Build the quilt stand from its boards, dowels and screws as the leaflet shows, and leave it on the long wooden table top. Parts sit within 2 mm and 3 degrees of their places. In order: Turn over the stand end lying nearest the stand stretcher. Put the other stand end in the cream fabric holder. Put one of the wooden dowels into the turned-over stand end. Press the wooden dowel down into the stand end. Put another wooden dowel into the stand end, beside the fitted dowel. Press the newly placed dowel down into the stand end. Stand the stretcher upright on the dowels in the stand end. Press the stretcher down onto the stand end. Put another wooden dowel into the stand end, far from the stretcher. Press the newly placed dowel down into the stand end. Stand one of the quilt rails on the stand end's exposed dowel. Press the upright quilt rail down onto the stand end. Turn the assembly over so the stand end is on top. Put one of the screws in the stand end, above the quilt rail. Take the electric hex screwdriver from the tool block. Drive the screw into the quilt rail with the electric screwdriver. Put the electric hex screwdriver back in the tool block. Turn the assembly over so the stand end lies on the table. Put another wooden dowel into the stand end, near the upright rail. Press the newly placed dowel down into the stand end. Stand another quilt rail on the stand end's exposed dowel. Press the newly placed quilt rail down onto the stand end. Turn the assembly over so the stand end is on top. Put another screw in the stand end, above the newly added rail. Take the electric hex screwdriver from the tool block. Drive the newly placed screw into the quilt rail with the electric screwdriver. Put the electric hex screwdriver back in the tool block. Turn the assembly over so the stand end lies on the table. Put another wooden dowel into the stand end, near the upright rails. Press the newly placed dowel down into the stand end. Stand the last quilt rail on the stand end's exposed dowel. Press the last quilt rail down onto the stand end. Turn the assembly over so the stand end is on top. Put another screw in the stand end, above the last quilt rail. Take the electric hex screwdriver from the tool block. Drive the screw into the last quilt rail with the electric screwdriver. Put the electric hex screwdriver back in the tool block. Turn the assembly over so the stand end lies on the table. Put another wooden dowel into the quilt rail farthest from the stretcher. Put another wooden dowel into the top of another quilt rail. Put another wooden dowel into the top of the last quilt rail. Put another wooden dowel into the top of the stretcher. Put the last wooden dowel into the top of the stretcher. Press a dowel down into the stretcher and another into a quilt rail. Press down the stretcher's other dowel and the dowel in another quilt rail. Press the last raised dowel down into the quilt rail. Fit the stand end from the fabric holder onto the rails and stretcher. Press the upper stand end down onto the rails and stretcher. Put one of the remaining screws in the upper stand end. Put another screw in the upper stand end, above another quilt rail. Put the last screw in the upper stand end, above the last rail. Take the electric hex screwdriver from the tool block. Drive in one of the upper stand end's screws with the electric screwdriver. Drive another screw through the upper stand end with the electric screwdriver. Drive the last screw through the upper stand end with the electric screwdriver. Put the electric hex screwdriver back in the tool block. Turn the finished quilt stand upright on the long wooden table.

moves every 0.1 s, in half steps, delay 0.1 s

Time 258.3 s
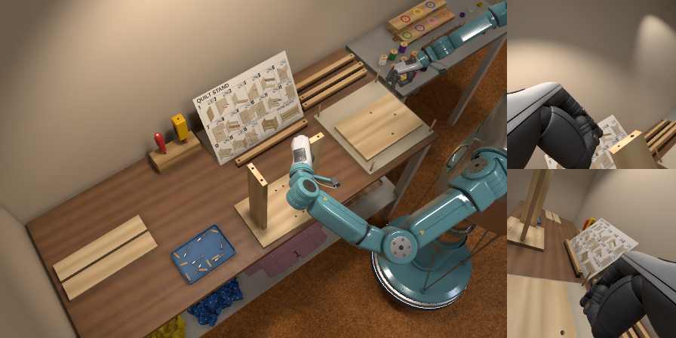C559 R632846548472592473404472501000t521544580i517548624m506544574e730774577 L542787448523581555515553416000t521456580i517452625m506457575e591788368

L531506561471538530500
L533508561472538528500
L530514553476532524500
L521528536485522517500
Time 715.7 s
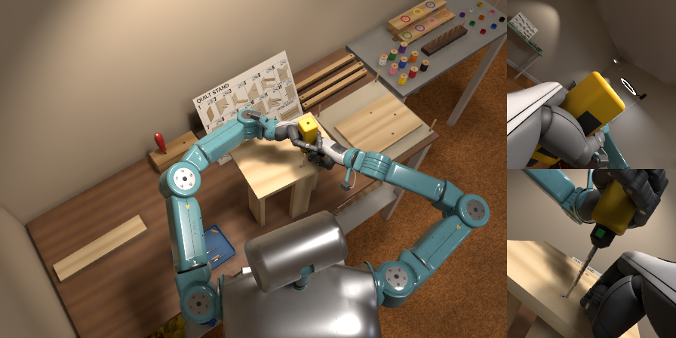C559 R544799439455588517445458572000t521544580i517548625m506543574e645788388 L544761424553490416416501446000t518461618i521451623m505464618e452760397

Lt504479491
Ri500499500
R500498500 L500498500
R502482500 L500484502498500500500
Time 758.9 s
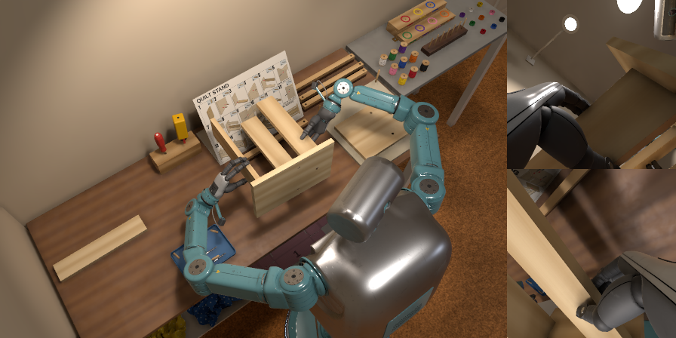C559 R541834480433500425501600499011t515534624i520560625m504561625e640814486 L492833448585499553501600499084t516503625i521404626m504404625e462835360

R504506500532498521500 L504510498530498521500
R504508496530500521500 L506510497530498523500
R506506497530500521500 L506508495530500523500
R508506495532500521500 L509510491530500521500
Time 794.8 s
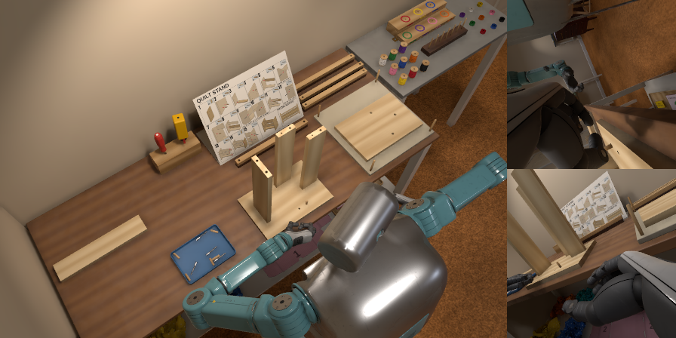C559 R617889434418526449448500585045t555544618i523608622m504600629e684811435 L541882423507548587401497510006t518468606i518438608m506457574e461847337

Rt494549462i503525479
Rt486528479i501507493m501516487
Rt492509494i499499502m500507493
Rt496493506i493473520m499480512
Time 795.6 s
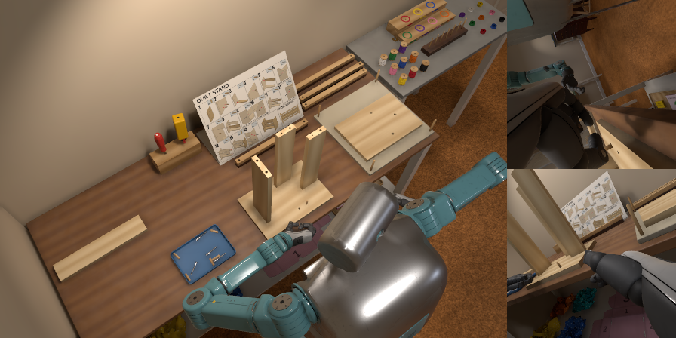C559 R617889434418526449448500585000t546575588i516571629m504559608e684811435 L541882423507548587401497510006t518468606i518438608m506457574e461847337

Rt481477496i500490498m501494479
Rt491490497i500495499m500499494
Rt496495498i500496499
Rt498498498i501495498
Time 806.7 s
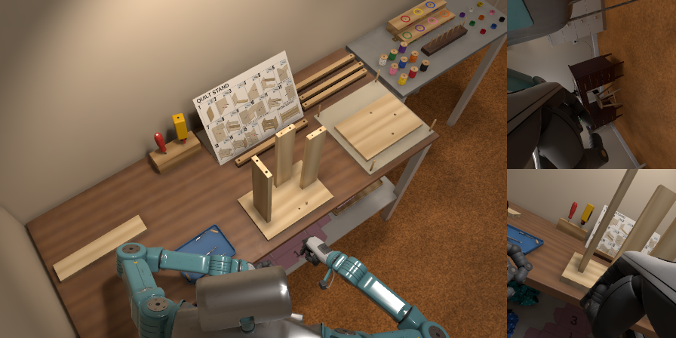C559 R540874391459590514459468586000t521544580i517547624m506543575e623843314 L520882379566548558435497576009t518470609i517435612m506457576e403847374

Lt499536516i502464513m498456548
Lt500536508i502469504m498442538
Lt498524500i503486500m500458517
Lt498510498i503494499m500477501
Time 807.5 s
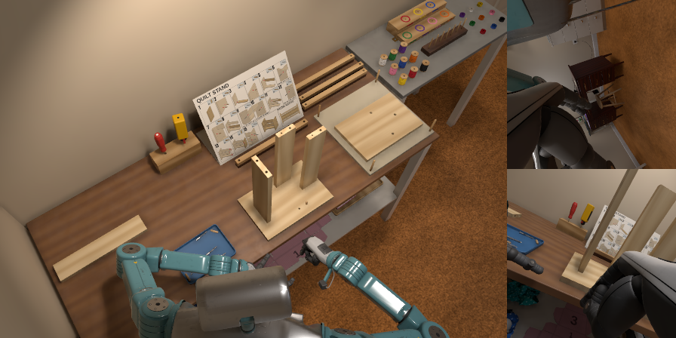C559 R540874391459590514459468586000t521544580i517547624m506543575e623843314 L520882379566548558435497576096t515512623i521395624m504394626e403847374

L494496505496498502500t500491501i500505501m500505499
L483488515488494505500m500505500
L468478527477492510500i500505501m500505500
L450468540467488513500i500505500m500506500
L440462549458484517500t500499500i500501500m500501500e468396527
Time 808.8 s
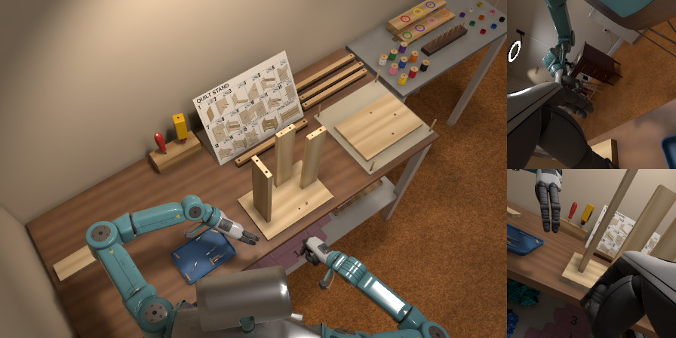C559 R540874391459590514459468586000t521544580i517547624m506543575e623843314 L483862407528596507411523540084t515502625i521404626m504403625e390814378

L430460562450480522500
L429460560450482522500
L427462554452482522500
L425470536461484529500
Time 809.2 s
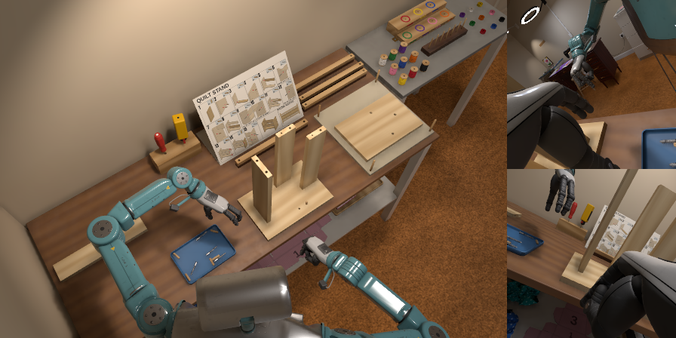C559 R540874391459590514459468586000t521544580i517547624m506543575e623843314 L469854417516596479405521523084t515502625i521404626m504403625e395810382

L421484503475492538500
L418494473486498547500
L414502452493502554500
L412504444497506556500
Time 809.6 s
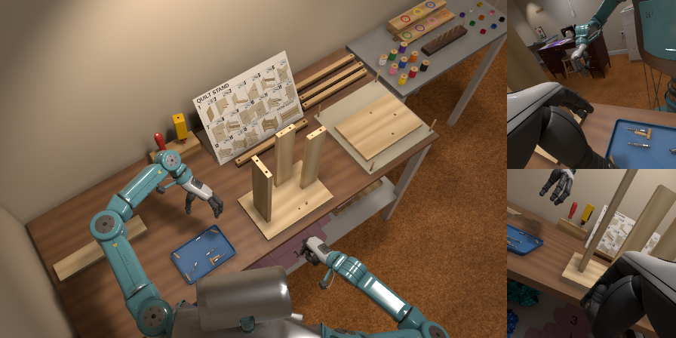C559 R540874391459590514459468586000t521544580i517547624m506543575e623843314 L452850415491593463401496515084t515502625i521404626m504403625e392804381

L413506440499508556500
L415508441499508554500e470472471
L413510442498506552500
L410512450498510542500
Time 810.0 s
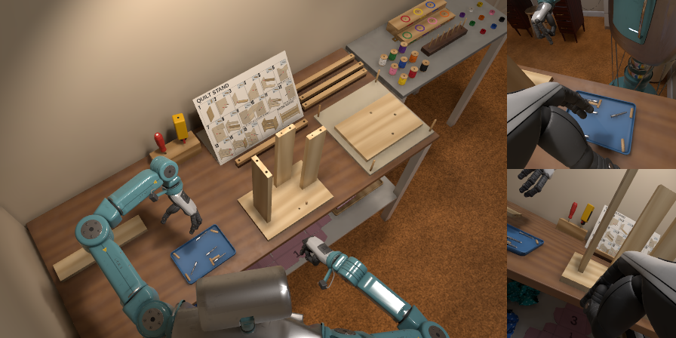C559 R540874391459590514459468586000t521544580i517547624m506543575e623843314 L432851403454581464411459520084t515502625i521404626m504403625e386799374

L407520464500520520500
L401528480502528496500
L398536493502534476500
L395538503503538464500
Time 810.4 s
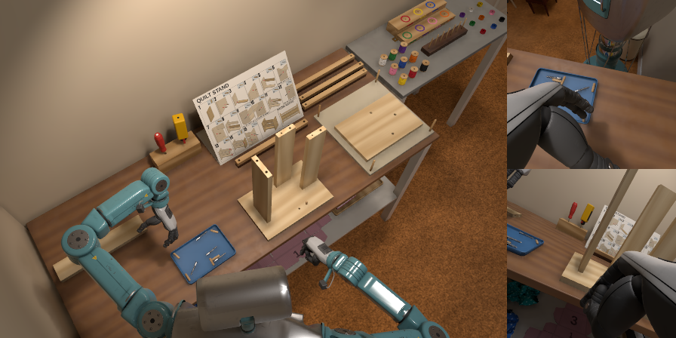C559 R540874391459590514459468586000t521544580i517547624m506543575e623843314 L411856397442577473419450532084t515502625i521404626m504403625e376802364

L395540507503540460500
L393540507504540458500
L393542505504540458500
L393542505503540460500
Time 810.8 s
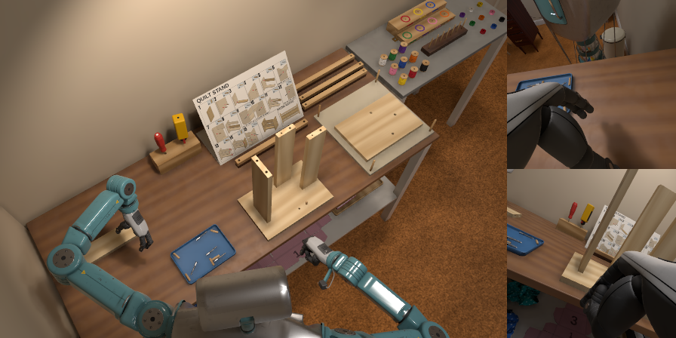C559 R540874391459590514459468586000t521544580i517547624m506543575e623843314 L389865399462592489420474554084t515502625i521404626m504403625e370807354

L393542507503540460500
L399540509503540462500
L413534509503534468500
L431526506502526476500
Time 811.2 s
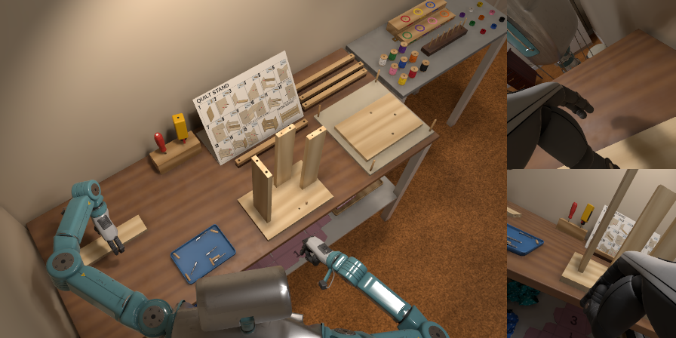C559 R540874391459590514459468586000t521544580i517547624m506543575e623843314 L369874401488599498433494574084t515502625i521404626m504403625e372810357

L453518506504520482500
L473512506503512490500
L490506503500506496500
hold
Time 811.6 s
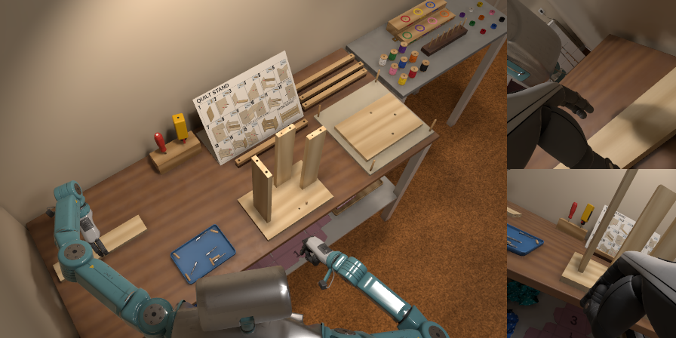C559 R540874391459590514459468586000t521544580i517547624m506543575e623843314 L360877401500600500441500581084t515502625i521404626m504403625e375812362

hold
L500526502
L500550502500500502500
L502556502
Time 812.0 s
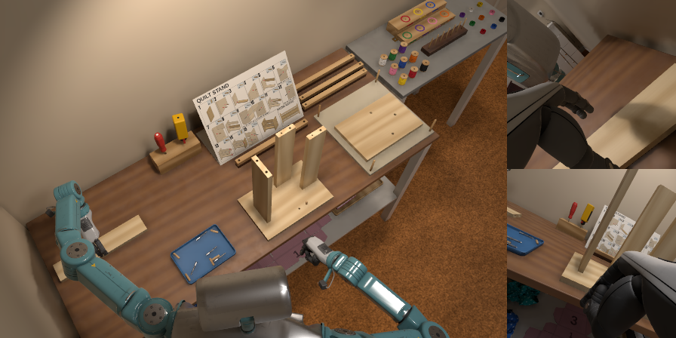C559 R540874391459590514459468586000t521544580i517547624m506543575e623843314 L360881401500600500442500581084t515502625i521404626m504403625e377815364

L502546504
L500530502
L500516500
hold
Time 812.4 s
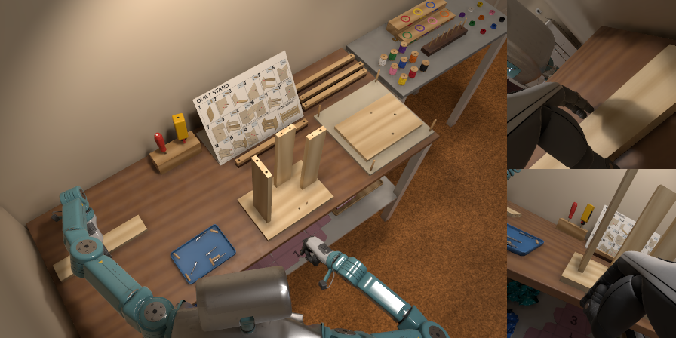C559 R540874391459590514459468586000t521544580i517547624m506543575e623843314 L360889402500600500442500581084t515502625i521404626m504403625e379818366

hold
hold
L500500502502502500500t500496500i500505500m500506500
Lt500490500i500510500m500512500
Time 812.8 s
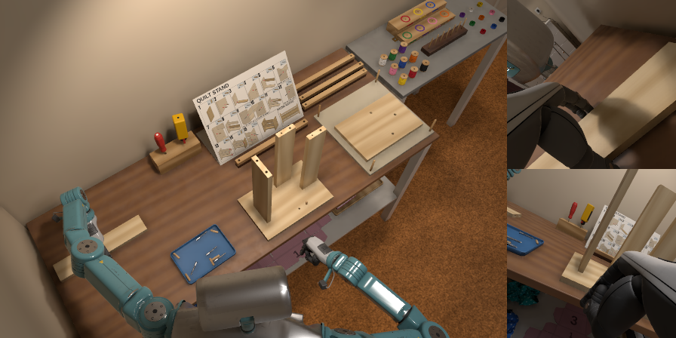C559 R540874391459590514459468586000t521544580i517547624m506543575e623843314 L360890402500600500442500582082t515502625i521405626m504405625e379818366

L498500500t500490500i500511500m500512500
Lt500490499i500511499m500512500
Lt500501500i500499500m500499500
L500500500t500486500i500506500m500503499
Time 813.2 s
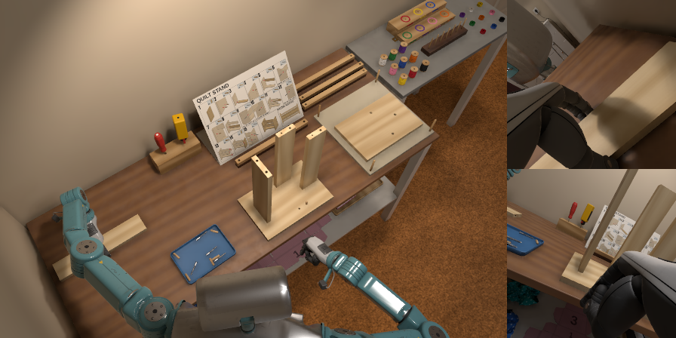C559 R540874391459590514459468586000t521544580i517547624m506543575e623843314 L360890402500600501443499582067t515496624i521414625m504414625e379818366

Lt501469497i500515499m500507499
Lt503459493i500524497m500513498
hold
Lt503460491i499527496m500516497
hold
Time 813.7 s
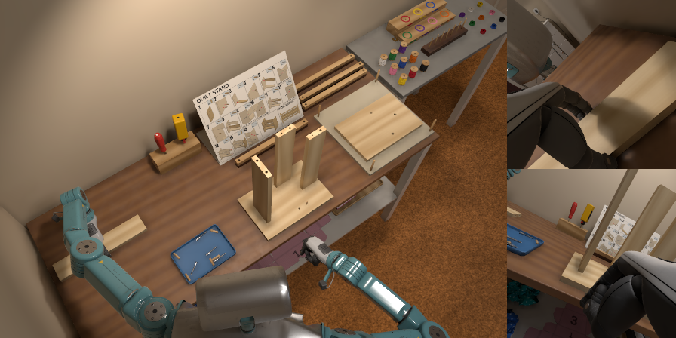C559 R540874391459590514459468586000t521544580i517547624m506543575e623843314 L360890402500600501443499582064t515492625i521414625m504413625e379818366

L500496500500500498500
L500488500e500488502
L500472500
L502450498500498500500
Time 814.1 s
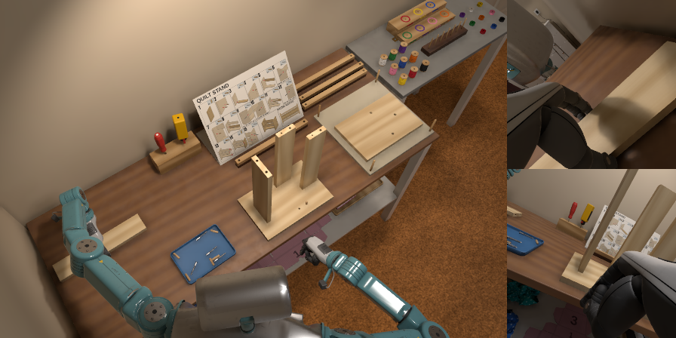C559 R540874391459590514459468586000t521544580i517547624m506543575e623842314 L360887402501600501443500582064t516492625i520414625m504414625e378816366

L500432498
L500420498
L500434500
L500466500
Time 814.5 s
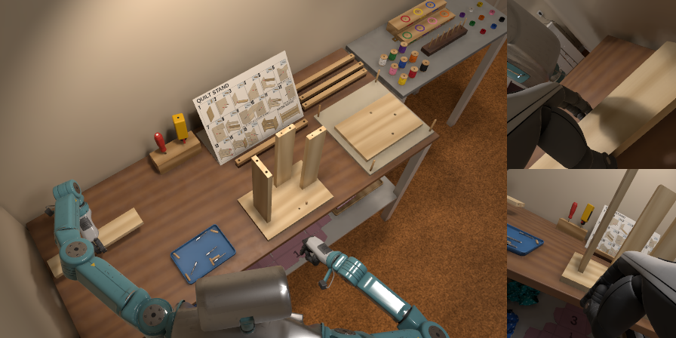C559 R540874391459590514459468586000t521544580i517547624m506543575e623843313 L360873402500600501442500581064t516492625i520414625m504414625e375810362

hold
hold
hold
L520492496
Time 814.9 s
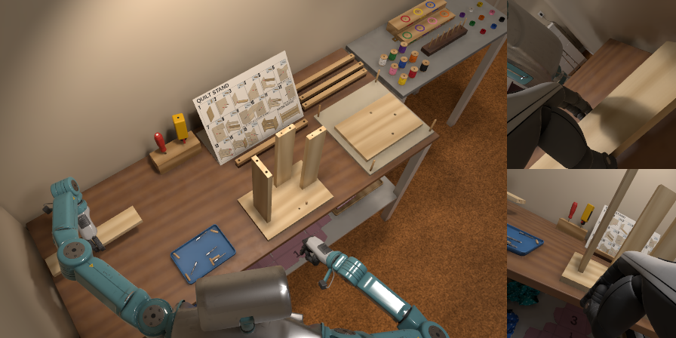C559 R540874391459590514459468586000t521544580i517547624m506543575e623843313 L360872402500600501442500581064t516492625i520414625m504414625e375810362

L541484493
L559476491
L575472488
L587468487
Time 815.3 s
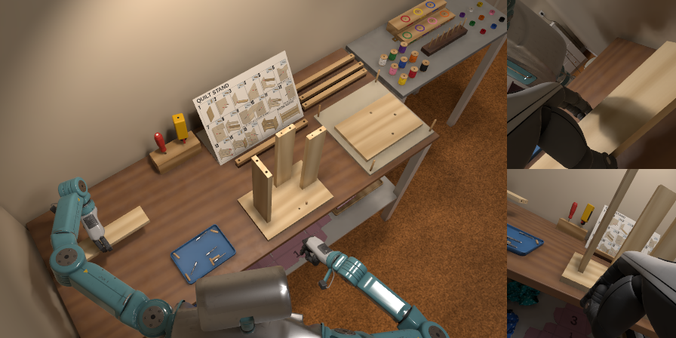C559 R540874391459590514459468586000t521544580i517547624m506543575e623843313 L374867400500600500442499582064t516492625i520414625m504414625e371808355

L596466486t501460491
L598464486
L598464484
L598464484
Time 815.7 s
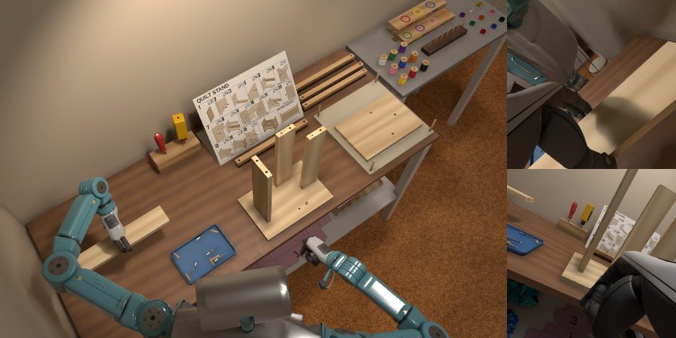C559 R540874391459590514459468586000t521544580i517547624m506543575e623843313 L391861397499600501442499582064t515492625i520414625m504413625e369807351

L598462486
L600462486e505486512
L600464486e510484521
L600464486e512484523
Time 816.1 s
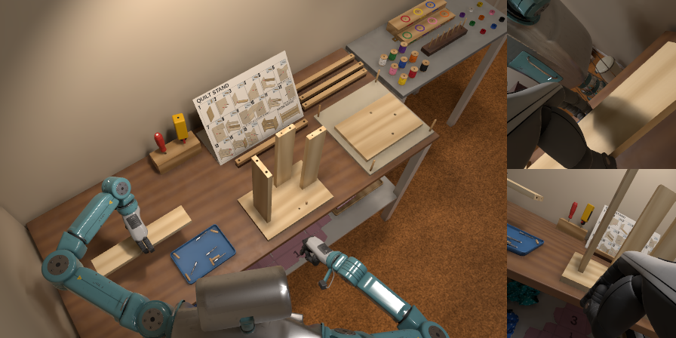C559 R540874391459590514459468586000t521544580i517547624m506543575e623843314 L412854394499600501442499582064t515492624i520414625m504413625e370804354

L596464486
L585468487
L569474490
L549482494
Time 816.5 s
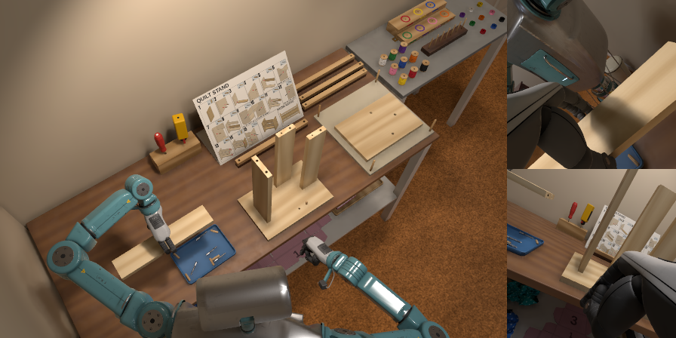C559 R540874391459590514459468586000t521544580i517547624m506543575e623843314 L429847391500600500442499582064t515492624i520414625m504413625e373801360

L532488497
L516492497
hold
L500498500500500498500
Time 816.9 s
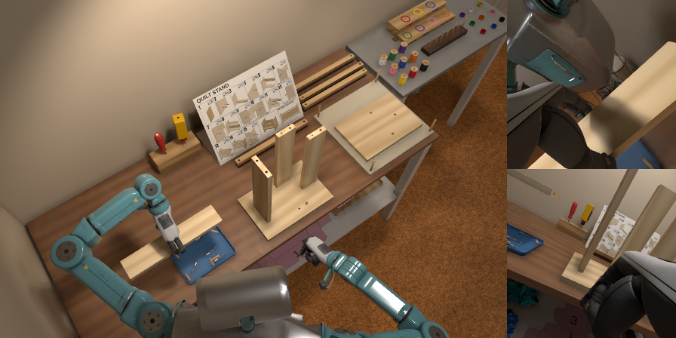C559 R540874391459590514459468586000t521544580i517547624m506543575e623843314 L434846390500600500442500582064t515492624i520414625m504413625e375801362

hold
hold
B499497501
B498488505
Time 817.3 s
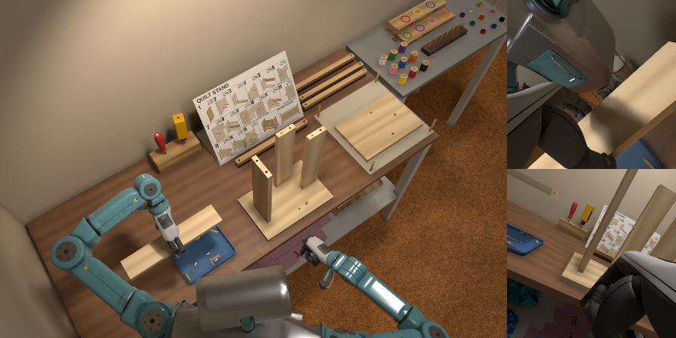C559 R540874391459590514459468586000t521544580i517547624m506543575e623843314 L434846390501600500442500582064t515492624i520414625m504413625e375801361

B496475510
B493462515
B491451519
B490444522
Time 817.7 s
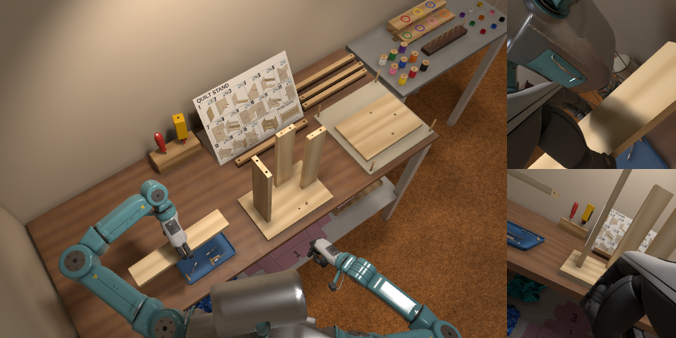C559 R551874388459590512456468584000t521544580i517547624m506543575e636843314 L444846383501600500439501579064t515492624i520414625m504413625e387801351

L502498500 B489440523
B489439524
B489441524
B490446522
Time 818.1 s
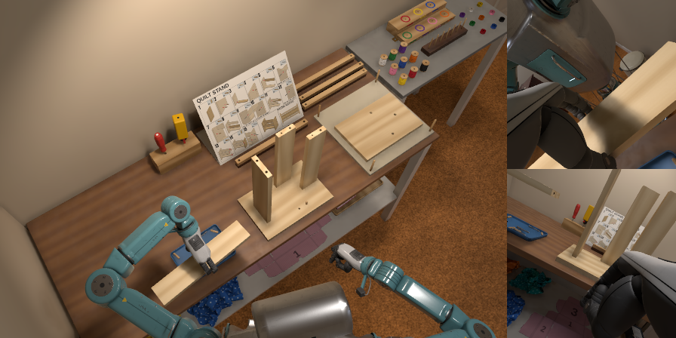C559 R569874383458590509450468580000t521544580i517547624m506543575e660843316 L464846370501600500433500574064t515492624i520414625m504413625e408801335

Lt503460491 B492453518
B494463514
B496475510
B498489505
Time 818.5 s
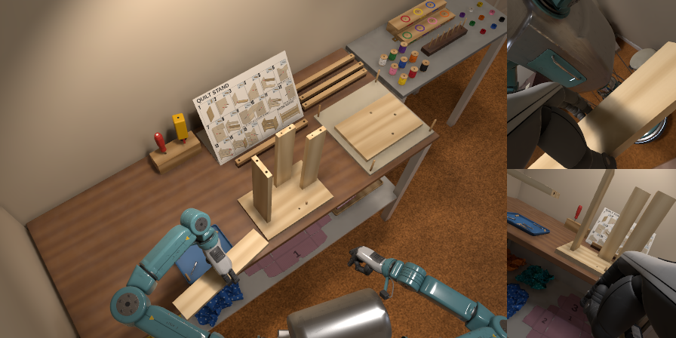C559 R582874381457590507446468578000t521544580i517547624m506543575e675843318 L477846364501600500430500571064t515492624i520414625m504413625e423801326

hold
hold
hold
hold
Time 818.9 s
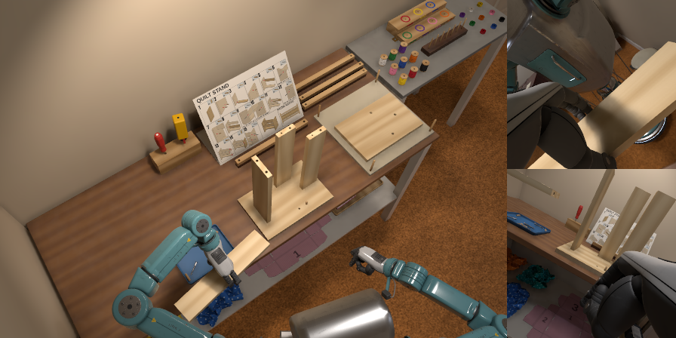C559 R581874381457590507446468578000t521544580i517547624m506543575e675843318 L476846364501600500430500571064t515492625i520414625m504413625e423801325

hold
hold
R498504518496506504500 L511486507507500493500
R497508538491512509500 L527470512513498483500
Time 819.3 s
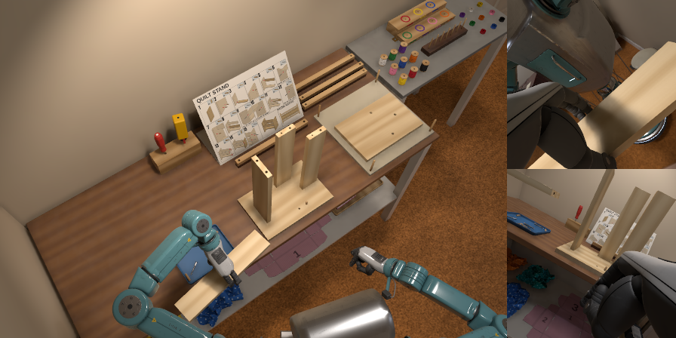C559 R581874383457590507447469579000t521544580i517547624m506543575e675843319 L477845364503600502430500571064t515492625i520414625m504413625e423801325

R495510560485518515500 L540454520520498472500
R494512576482522519500 L548442524527498464500
R494516588478526522500 L552428527531496461500
R494518594478528524500 L554418527534496459500
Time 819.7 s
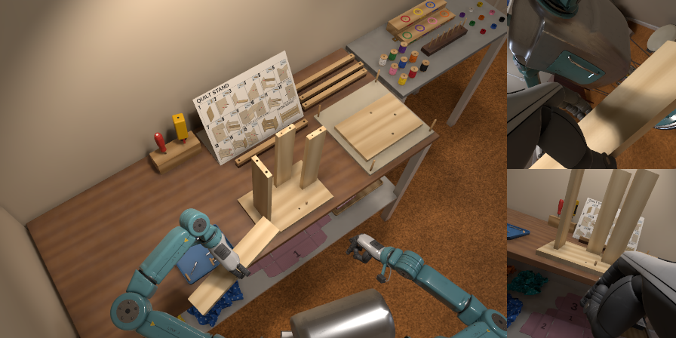C559 R580877397446584503464474590000t521544580i517547624m506543575e668849325 L488833369525595520429504570064t515492625i520414625m504413625e422800323

R492518598476530524500 L550412524534496459500
R492518598476530522500 L544410520533496461500
R492518598476530522500 L541408516531496461500
R494518594478530522500 L541410516531496463500
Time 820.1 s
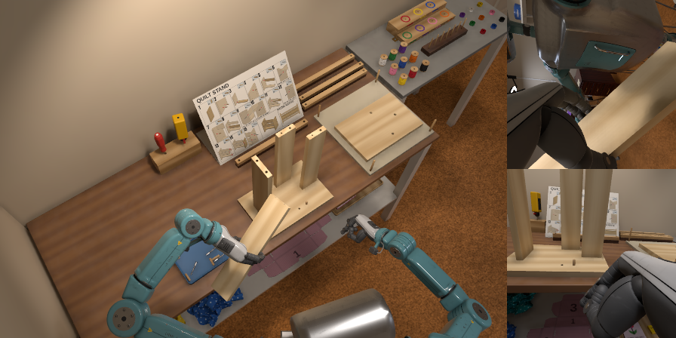C559 R577880420431573501490489599000t521544580i517547624m506543575e656855335 L500811375552573544429509569064t515492625i520414625m504414625e421799320

R493518582480528520500 L546424528527494464500
R494514568485522517500 L553442543523492468500e509494517
R496510548489516511500 L561458559517490469500e515492533
R499506530493512507500 L568468570515488471500e520494546
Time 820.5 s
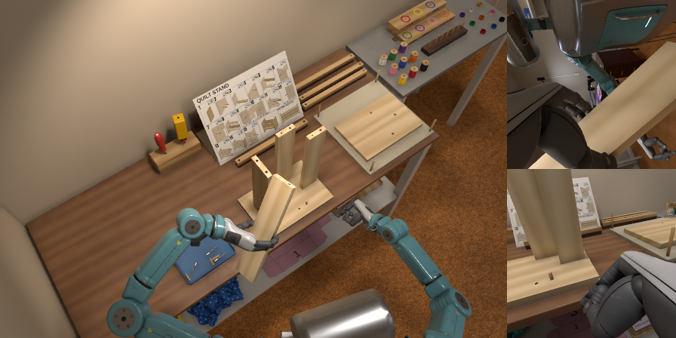C559 R576882432424565503503499600000t521544580i517547624m506543575e647856342 L510800384562555556427514567064t515492625i520414625m504414625e422798323

R501502516 L570476574515486471500e524498550
L568480578514482473500e528502553
R500500500 L565484580512478475500
L565488582512476475500
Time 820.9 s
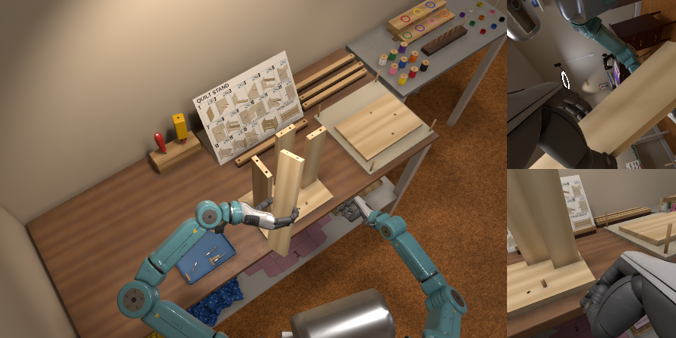C559 R576883434423564505506500600000t521544580i517547624m506543575e645856343 L524795400563537568423523559064t516492625i520414625m504414625e428798334

L563494586514474477500
L561500588514470479500
L557508589511464483500
L555516589509460487500
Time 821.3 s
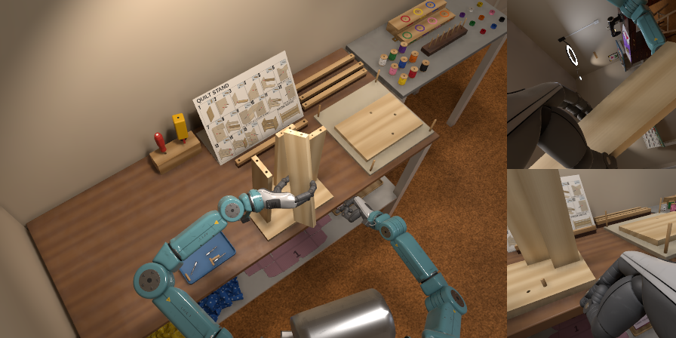C559 R576883434424564505506500600000t521544580i517547624m506543575e645856343 L536794419551522583416530544064t516492625i520414625m504414625e437800346

L551526589511456491500
L545538584510452495500
L538548575508448501500
L530554567507448507500
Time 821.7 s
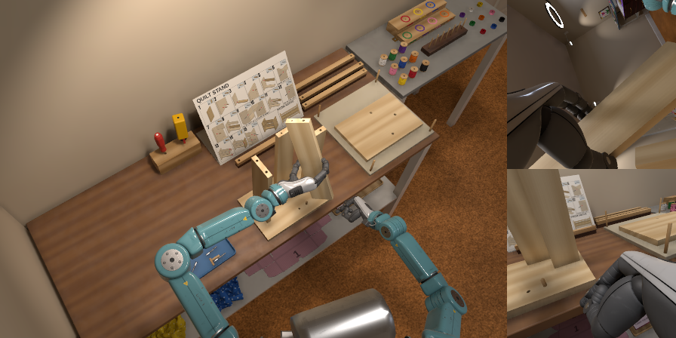C559 R576883434424564505506500600000t521544580i517547624m506543575e645856343 L545801438521514597407533516064t516492625i520414625m504414625e451792356

L521560554507448513500
L515566539505448516500
L510566523502448520500
L507564511502450522500
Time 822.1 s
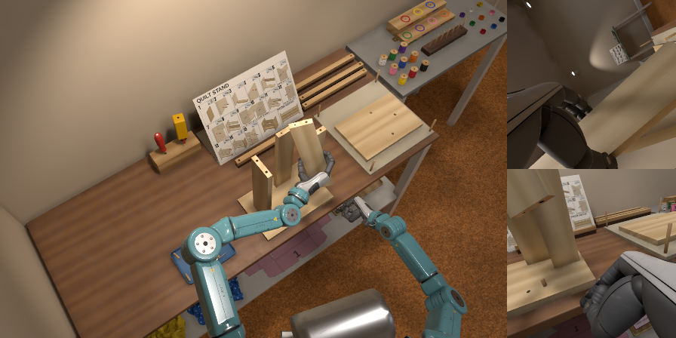C559 R576883434424564505506500600000t521544580i517547624m506543575e645856343 L547816447479511597405521477064t516492625i520414625m504414625e470787364

L502560496502452526500
L499558486500454528500e573530520
L498560476500458528500e561552519
L498562474498464526500e555560517
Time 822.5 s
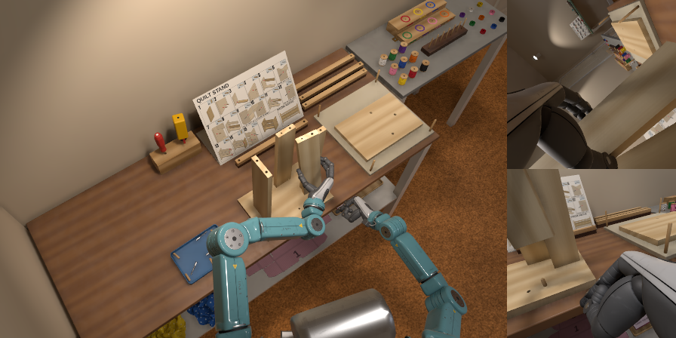C559 R576883434424564505506500600000t521544580i517547624m506543575e645857343 L545827444451505587413505451064t516492625i520414625m504414625e485793369

L500562480498478518500t500460491m501516497e539558511
L501558490499490508500e517560508
L498546498502496502500
L498532500
